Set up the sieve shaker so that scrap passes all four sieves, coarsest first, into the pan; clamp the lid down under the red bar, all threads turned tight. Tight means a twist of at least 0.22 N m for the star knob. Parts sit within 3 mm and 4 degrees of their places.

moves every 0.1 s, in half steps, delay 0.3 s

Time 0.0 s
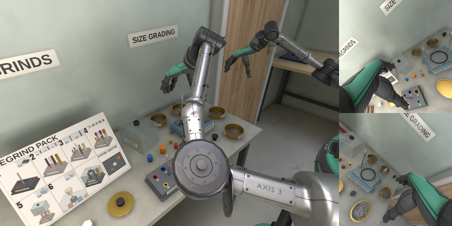C534 R577590462501600500428501569096t515488623i521606624m504606625r487607622l472604602e667585438 L506580396501600500573499432096t515512623i521394624m504394625r487393622l472396602e509569304

hold
R500500498
R498502496496500502500
R494508490490502502500
R490514482484504504500
R483518474476504507500e500504500
R481520468470506509500e500502500
R479520461462508511500e498502500
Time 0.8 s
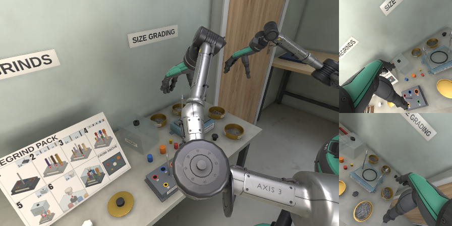C534 R577591461500600495429503570096t515488623i521606624m504606625r487607622l472604602e667586438 L506580396501600500573499432096t515512623i521394624m504394625r487393622l472396602e509569304

R475522453454510511500e500510498
R473522447448512511500e498512498
R471520441440516510500e498514498
R470516437432520508500e496512500
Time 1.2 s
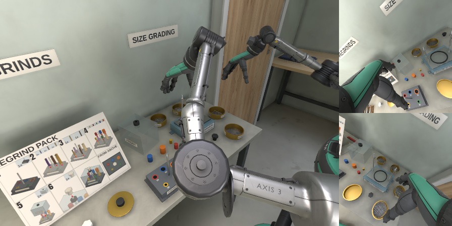C534 R572596453492596473431515571096t515488623i521606624m504606625r487607622l472604602e667586438 L506580396501600500573499432096t515512623i521394624m504394625r487393622l472396602e509569304

R470508435426522506500e496510500
R470500435418524502500e496514498
R470488437412528498500e498518496
R471478443406532492500e498518496
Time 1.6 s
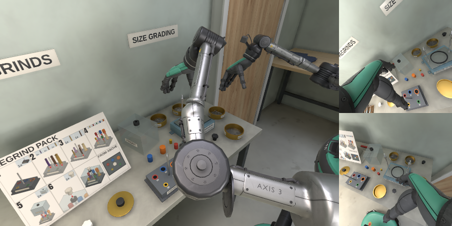C534 R565599439481575436438542567096t515488623i521606624m504606625r487607622l472604602e666589438 L506580396501600500573499432096t515512623i521394624m504394625r487393622l472396602e509569304

R471468451400534489500e502518496
R471456465392536487500e508518496
R473442479386538485500e516520494
R478426497380542483500e526518491
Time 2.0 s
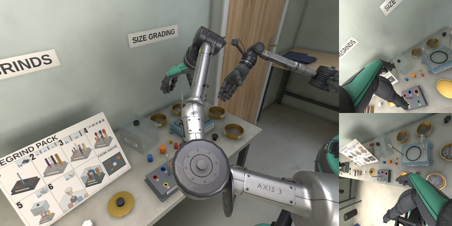C534 R558594425465524410452578540096t515488623i521606624m504606625r487607622l472604602e665592438 L506580396501600500573499432096t515512623i521394624m504394625r487393622l472396602e509569304

R484412516374544483500e538514489
R493406536374544483500 L502498498
R503410550380544487500
R512414562390542491500
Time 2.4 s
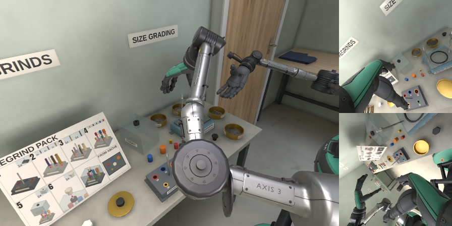C534 R552579423439460432465591478096t515488623i521606624m504606625r487607622l472604602e668596436 L506580396501600500573499432096t515512623i521394624m504394625r487393622l472396602e509569304

R520424572396540495500
R526432579400540499500
R532446587402540498500
R538458593404540500500
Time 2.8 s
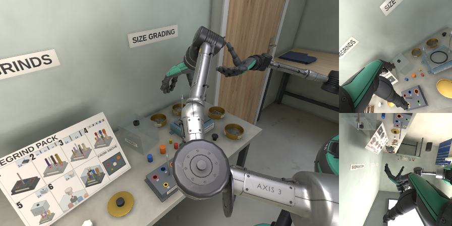C534 R552560436423436501456552427096t515488623i521606624m504606625r487607622l472604602e678596434 L506580396501600500573499432096t515512623i521394624m504394625r487393622l472396602e509569304

R544474593406538500500
R550492589406536500500
R554508581408536498500e516490494
R556524567410534496500e514494494
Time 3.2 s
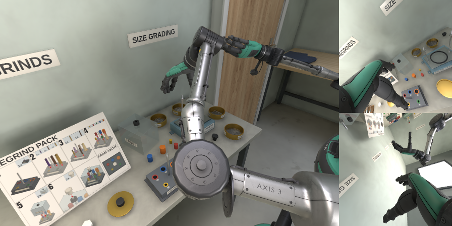C534 R559550457432460561434498425096t515488623i521606624m504606625r487607622l472604602e686593431 L506580396501600500573499432096t515512623i521394624m504394625r487393622l472396602e509569304

R555542549414532494500e512494494
R557550535418530492500e514492494
R557560521420528488500e510496496
R556564507424524484500e504498498
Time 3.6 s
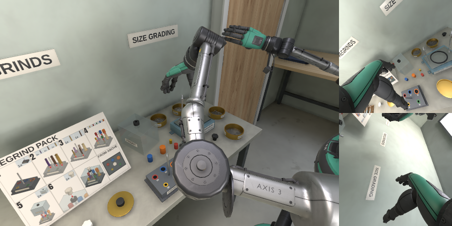C534 R570556474450512586419459459096t515488623i521606624m504606625r487607622l472604602e690591430 L506580396501600500573499432096t515512623i521394624m504394625r487393622l472396602e509569304

R554566493428520482500e504500498
R554564483432516482500e504502498
R551560473435512480500e500504500
R549552467441508479500e498504500
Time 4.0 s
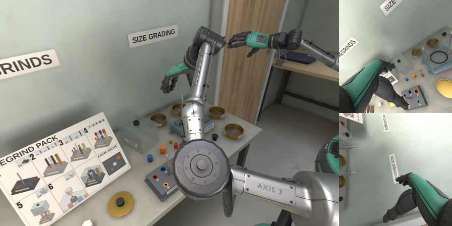C534 R583570477469562573411455500096t515488623i521606624m504606625r487607622l472604602e693589429 L506580396501600500573499432096t515512623i521394624m504394625r487393622l472396602e509569304

R547542463447504479500e498504500
R543536459454502481500e498506500
R539528459458498483500e498506500
R535522463464496485500e498504500
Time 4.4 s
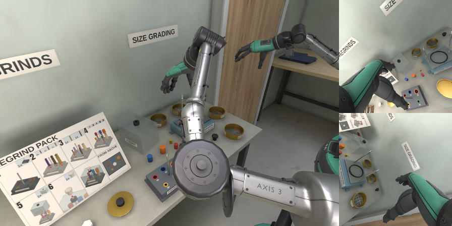C534 R593583470484590540407473524096t515488623i521606624m504606625r487607622l472604602e693590428 L506580396501600500573499432096t515512623i521394624m504394625r487393622l472396602e509569304

R531514469470496487500e500500500
R527510473476496489500e500504500
R521506479482496492500e498502500
R514504486488498494500e498502500
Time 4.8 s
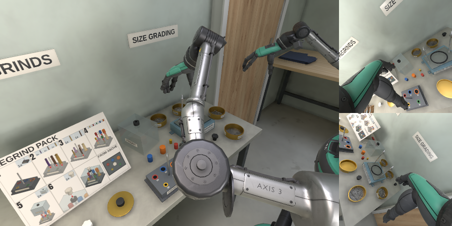C534 R602589461495599513404491528096t515488623i521606624m504606625r487607622l472604602e693591428 L506580396501600500573499432096t515512623i521394624m504394625r487393622l472396602e509569304

R508502492494498496500
hold
hold
hold
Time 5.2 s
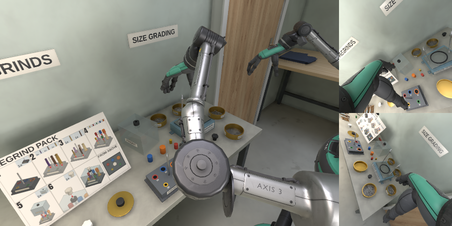C534 R606590456500600501404499526096t515488623i521606624m504606625r487607622l472604602e693592428 L506580396501600500573499432096t515512623i521394624m504394625r487393622l472396602e509569304

B502500499
B507499497
B515498493
B523497490
B529496487
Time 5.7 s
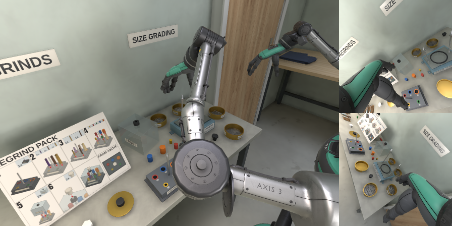C534 R606590456500600500403500526096t515488623i521606624m504606625r487607622l472604602e693592428 L506580396501600500573500431096t515512623i521394624m504394625r487393622l472396602e508569304

B534496484
B537495482
B539495482
B538495482
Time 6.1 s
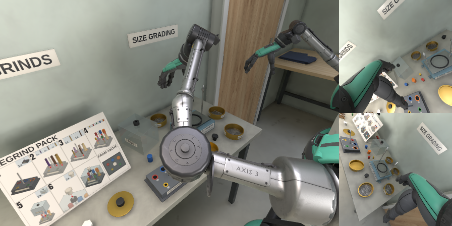C534 R604591465500600501404500529096t515488623i521606624m504606625r487607622l472604602e690592433 L502580407501600500571500429096t515512623i521394624m504394625r487393622l472396602e503569313

B537495483
B534495484
B530496486
B525497488
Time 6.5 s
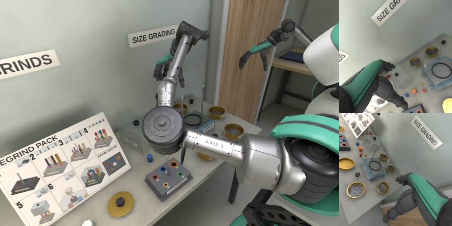C534 R601591478500600500406500534096t515488623i521606624m504606625r487607622l472604602e686592442 L497580427501600500567499426096t515512623i521394624m504394625r487393622l472396602e493569332

B518498492
B510499495
hold
hold
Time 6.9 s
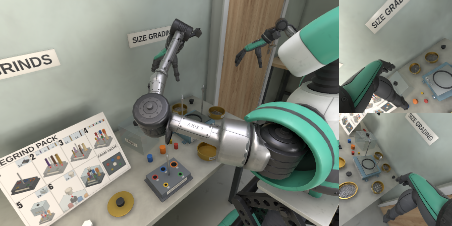C534 R600591489500600500407500537096t515488623i521606624m504606625r487607622l472604602e683592449 L493580441501600500564499423096t515512623i521394624m504394625r487393622l472396602e485569348

hold
hold
hold
hold
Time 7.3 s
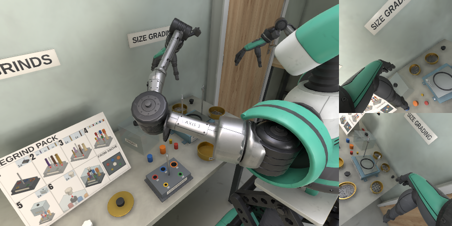C534 R600590489500600501408500538096t515488623i521606624m504606625r487607622l472604602e683592450 L493580442501600500563499423096t515512623i521394624m504394625r487393622l472396602e484569351

R500510500e498512502 L500510500e500530512
R500526500e496530504 L500528500e501568526
R498546500e494550506 L498550502e501596534
R498554502e492560506 L496554504e501600534
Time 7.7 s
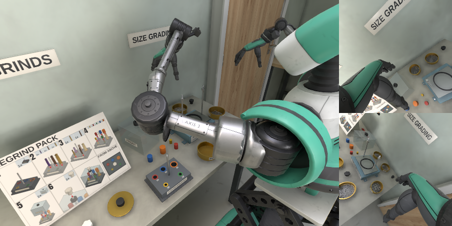C534 R600591490500600500408500538096t515488623i521606624m504606625r487607622l472604602e683592450 L493580443501600500564499423096t515512623i521394624m504394625r487393622l472396602e484569351

R500554502e492564506 L498552502498500500500e503598536
R502542500e490558508 L500540498e505588536
R504524496e490542510 L504522496500500500500e507570536
R504504494e494520506 L504504496e509542526
